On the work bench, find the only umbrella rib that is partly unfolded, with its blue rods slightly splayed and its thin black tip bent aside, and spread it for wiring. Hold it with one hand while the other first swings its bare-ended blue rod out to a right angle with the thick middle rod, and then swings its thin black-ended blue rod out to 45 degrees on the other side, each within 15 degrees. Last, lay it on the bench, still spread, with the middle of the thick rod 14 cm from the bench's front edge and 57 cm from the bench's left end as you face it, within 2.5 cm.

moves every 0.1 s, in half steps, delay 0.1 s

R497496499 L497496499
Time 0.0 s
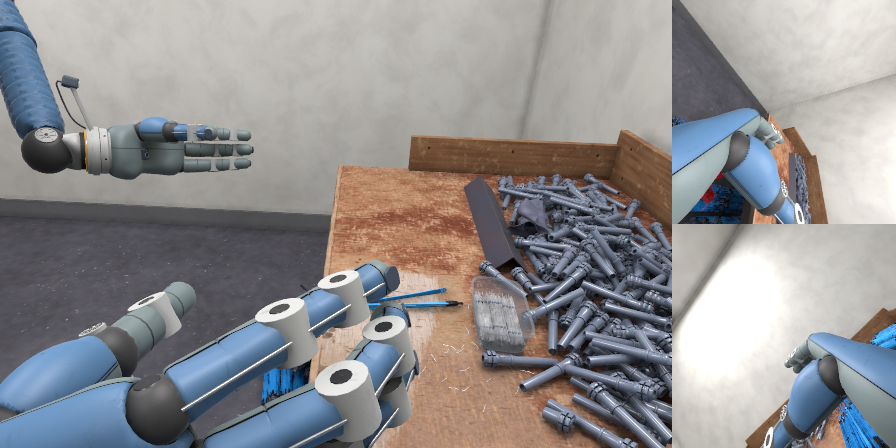C527 R492551320548499588582465455154t526483696i537667699m507668700r478668694e420483218 L451574487599490486483464408154t526517696i537333699m507332700r478331694e322514526

Ri499500500m500497500
Ri496500500m500469498r500484502
Ri493500499m501430477r500434490
Ri491500499m503414440r502406454
Rm503438432r504420417
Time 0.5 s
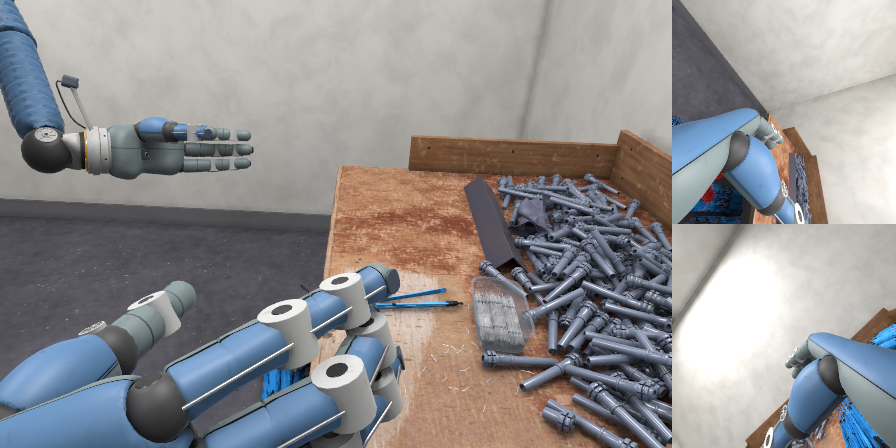C527 R492551320547499588582465455141t526483696i533666698m507632695r478644695e420483218 L451574487599490486483464408154t526517696i537333699m507332700r478331694e322514526

Rm503473452r504463426
Rm501494481
Rm500498490r500500488
Rm500500493
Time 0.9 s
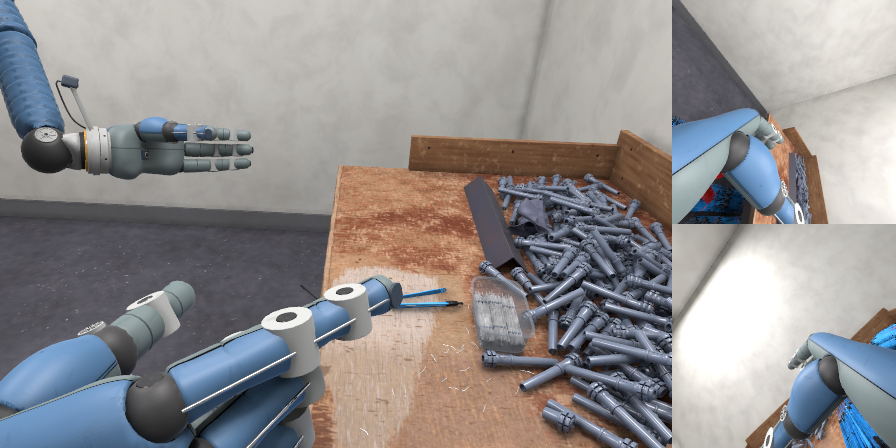C527 R492551320547499588582465455110t526482696i527667697m511570627r482565610e420483218 L451574487599490486483464408154t526517696i537333699m507332700r478331694e322514526

hold
Rt500504501i500488502 L499494496502500499500
R499498503497500497500t500512502i500481502 L500486494514504497500
R498498507493500494500i500483501 L504474488526508495500
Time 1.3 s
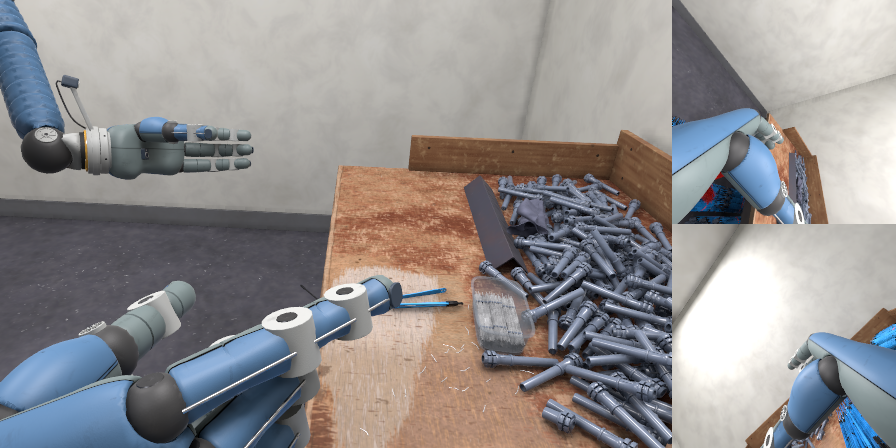C527 R492551320548499588582465455104t527485697i527659699m510570620r481565607e420483218 L451574487598490486483465408154t526517696i537333699m507332700r478331694e322515526

R500498513488498492500t500514500i500487500 L508460486542512493500
R500498517486498490500t500511500i500487500 L511450485552514491500
R501498521483498489500t500510499i500487500 L512446487560516488500
R500500523481498488500t500512500i500487500 L515446488562516488500
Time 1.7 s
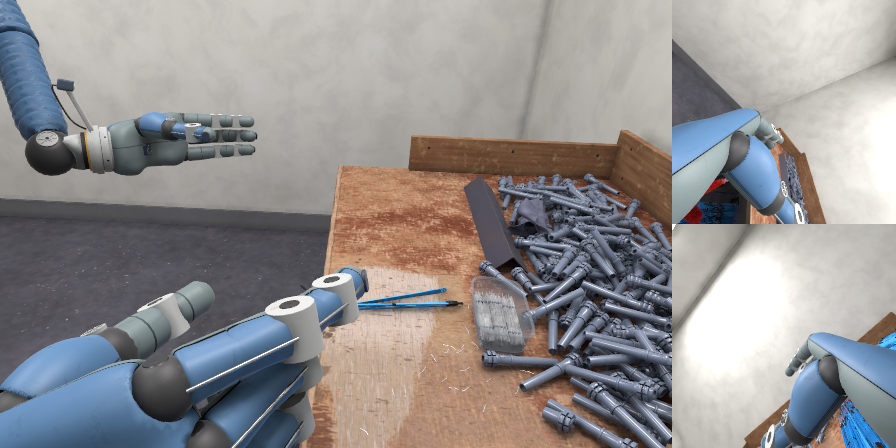C527 R492552322547502588581459458080t527500698i527642700m510570620r481565607e421482220 L452569484597491478477486404154t526517696i537333698m507332700r478331694e324513527

R503500525481498488500t500512500i500487500 L517448494562516488500
R502500527478498487500t500512500i500488500 L518448497562516488500
R502498527477496485500t500511500i500488500 L518448504562518488500
R502498527477498485500t500511500i500489500 L520450507562518488500
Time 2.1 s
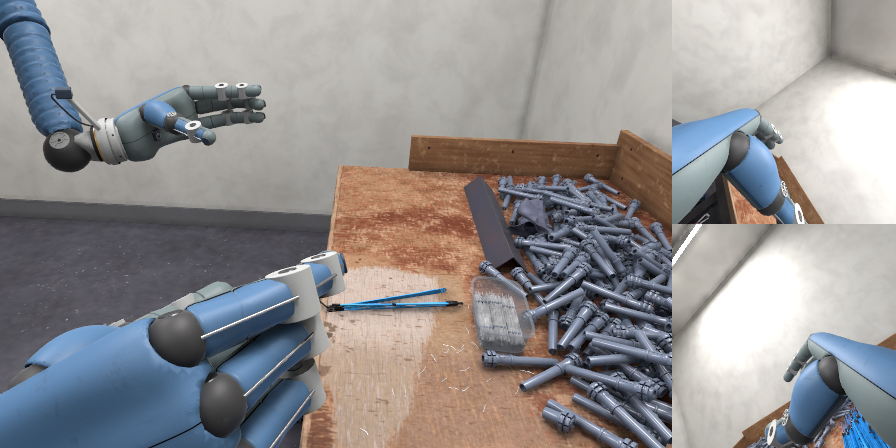C527 R493552327546509588578448465058t527514698i527625700m511570620r481565607e423480224 L455560482594496465467524409154t526517696i537333698m507332700r478331694e330504529

R502498527477496485500t500511500i500489500 L523450511561516486500
R500500530477498485500t500510500i501489500 L524454512559516486500
R500500530477498485500t500510500i501489500 L525456516559516486500
R499500532477498485500t500511500i501489500 L526458518560516488500
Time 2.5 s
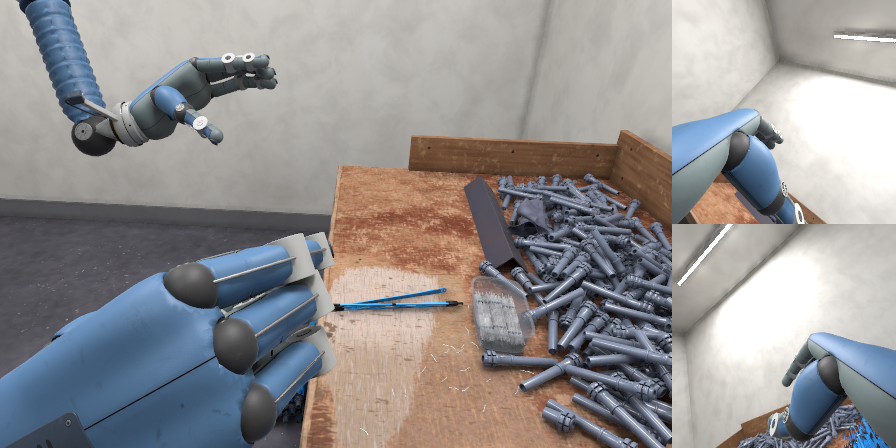C527 R493553332546517587573436474038t527527698i527612700m511570620r481565607e425477229 L459553483589505455461559429154t526517696i537333698m507332700r478331694e341489530

R502498529475498486500t500513500i500496500 L529460521562516488500e553428488
R500498530475496486500t500513500i500496500 L531462520562514488500e546440487
R502498529475496486500t500512500i500497500 L532466522562514488500e537446486
R499500530477496485500t500501499i500495499m500500499 L534472522560514488500
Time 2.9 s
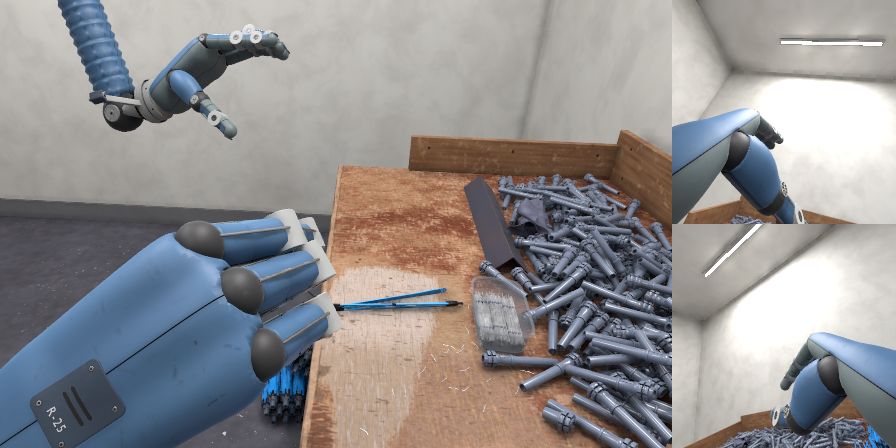C527 R494554337547526585566427485019t527542698i528603700m511570620r481565607e427474235 L464548487584518449460583462154t526517696i537333698m507332700r478331694e354472528

R500500530477498485500t501511497i502484496m500500496r500500496 L539474519560516488500
R500498530477498485500t500501500i500499500m500500499r501500500 L547472512560516488500
R501498532477498485500t500512498i501492498m500500498r500500498 L566474494560516488500
R500500530477498485500t499496502i499508503m500500502r500500502 L584480475560514488500
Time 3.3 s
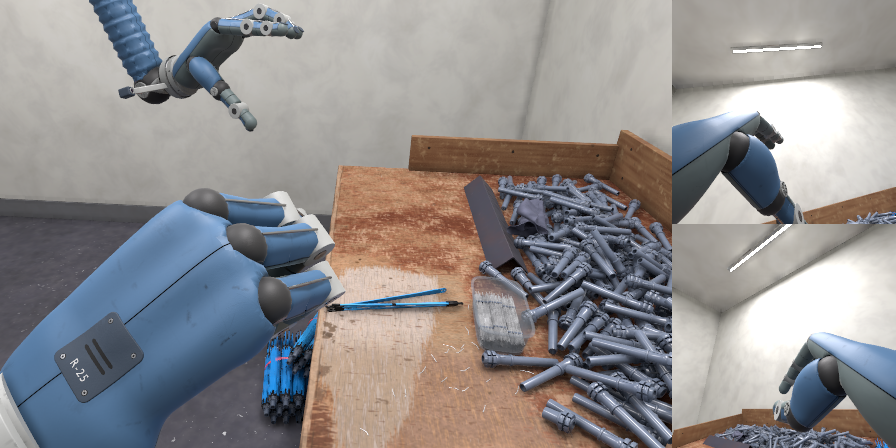C527 R494555343548533581559420498003t527552696i530592698m511570617r482565604e429470241 L471544491581531450464593500154t526517696i537333698m507332700r478331694e361462524

R499500532477496485500t500501500i500499500m500500501 L600486460560514488500
R500498530475496486500t500496502i499507502m500500502 L604494452560514488500e575476461
R499498532475496486500 L603500451558512489500e583476454
R499498530477498485500 L602506447556512490500e589478447
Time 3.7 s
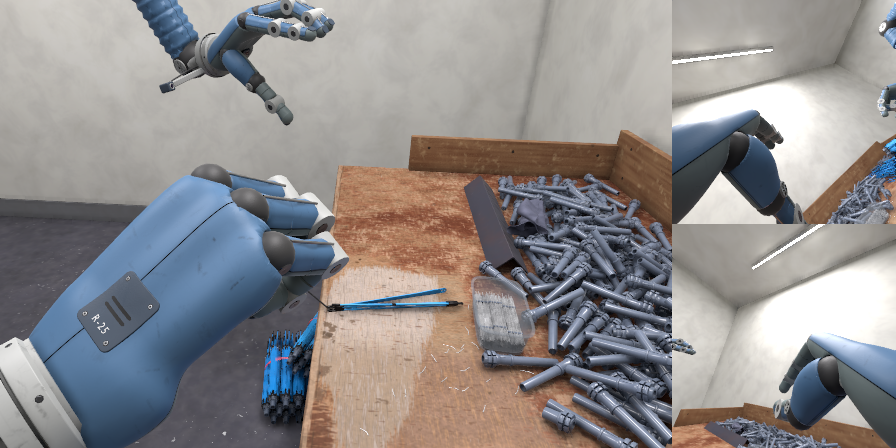C527 R495556349550540577551415511006t527551697i529596699m511570619r482565606e430466247 L488543486578543456473588538154t526517696i537333698m507332700r478331694e373455519

R497500533477498485500 L599510446554512490500e595478439
R499502532477498485500 L599516444554512490500e599484433
R499500532475496486500 L594522443552512491500e597486427
R499498532477496485500 L591526440552510491500e593488424
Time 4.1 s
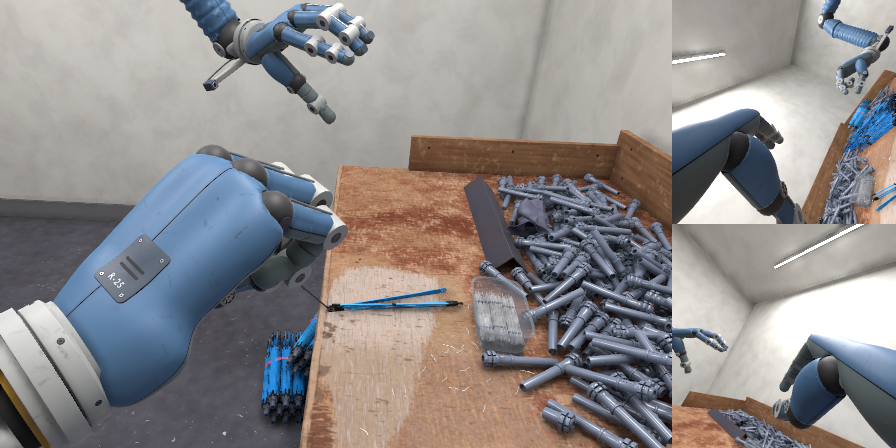C527 R496557354553546572543413524009t527550698i529599700m511570620r482565606e431461254 L507546478578552465483572568154t526517696i537333698m507332700r478331694e388450509

R499498532477496485500 L589530437550510492500e590494421
R499502530477498485500 L587532435550510490500
R498500529478498487500 L586536433550510490500
R497500527481498488500 L584538432548510491500
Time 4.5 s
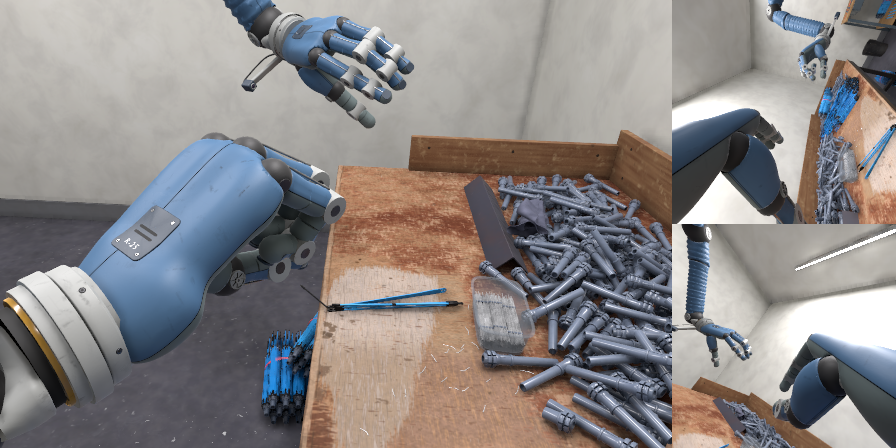C527 R496558360556550566534414537009t527550698i529599700m511570620r482565606e431457261 L524553469578557476492548588154t526517696i537333698m507332700r478331694e403447496

R496500523483498489500 L582540429548510491500
R499498520486498490500 L580540427546510491500
R498498518486498492500 L574538429544510492500
R499498515489498493500 L563536436540508493500e561526417
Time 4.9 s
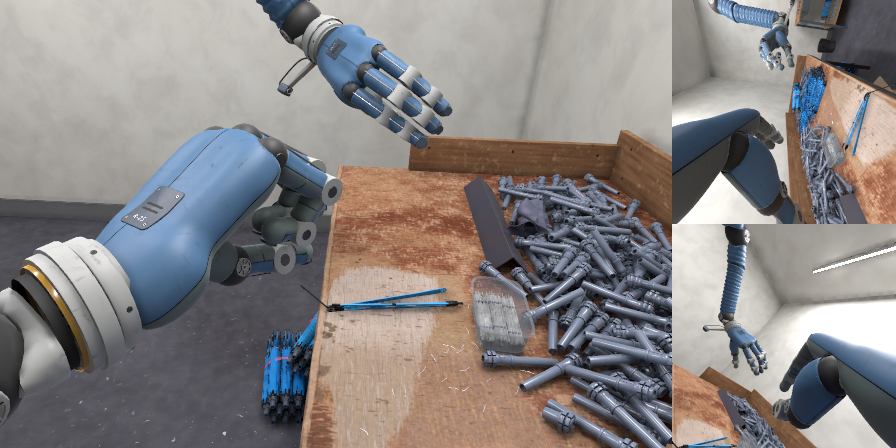C527 R497559365559554560527417548009t527550698i529599700m511570620r482565606e430452269 L542561456580558488503517599154t526517696i537333698m507332700r478331694e419447476

R496498512492498495500 L547528448532506494500e548528435
R496496508493500494500 L533520462521504494500e536528452
L515510477511502496500e527526469
R496496501
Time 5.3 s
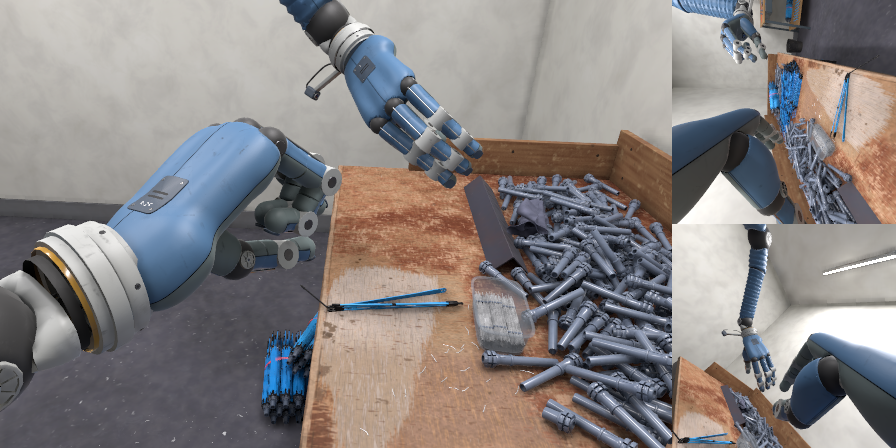C527 R497559367560555558524418552009t527550698i529599700m511570620r482565606e430451272 L550566449581558495507499600154t526517696i537333698m507332700r478331694e424448468

hold
hold
hold
hold
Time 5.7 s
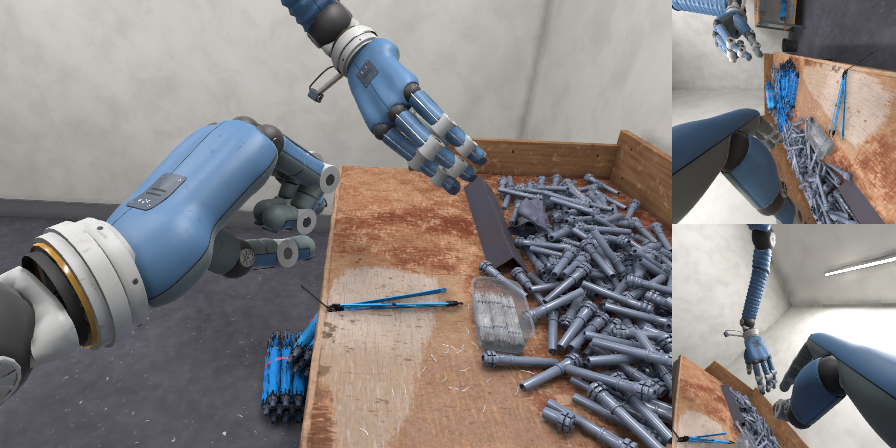C527 R497559367561555557524418553009t527550698i529599700m511570620r482565606e430451272 L551567448582557496507497600154t526517696i537333698m507332700r478331694e425448467

hold
R497496497 L495494498
R497494497 L493492498
hold
R497494497
hold
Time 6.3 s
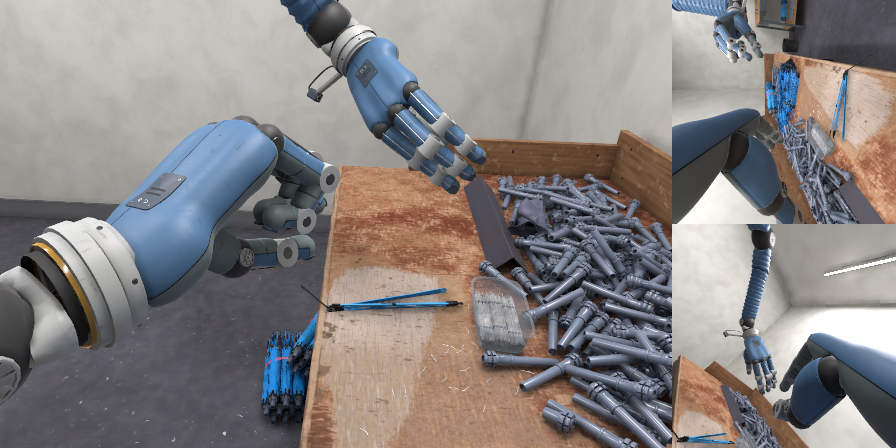C527 R497559367561555557524418553009t527550698i529599700m511570620r482565606e430451272 L551567448582557496507497600154t526517696i537333698m507332700r478331694e425447467

hold
R497496499
R498498501
R499500503497500499500e503512501
R500504506494502496500e504516500
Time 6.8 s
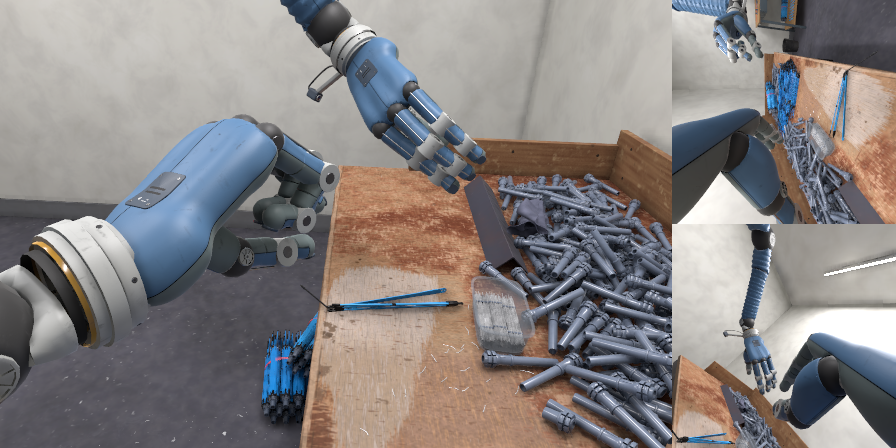C527 R497559367561555557524418553009t527550698i529599700m511570620r482565606e430451272 L551567448582557496507497600154t526517696i537333698m507332700r478331694e425448467

R502506510493502494500
R506508515491504493500e507522506 L497494499
R507512519488506492500e508528504
R509516524485506489500e509532501
